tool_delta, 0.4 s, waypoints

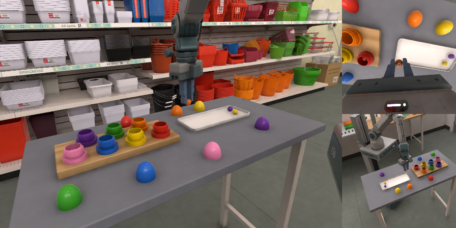R 46 202 662, 1 100 1, 71 -1 71, 21. Base. Camera 304, -1 36 93, 100 4 0

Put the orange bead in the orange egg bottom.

R555395504500500475498 B500500500
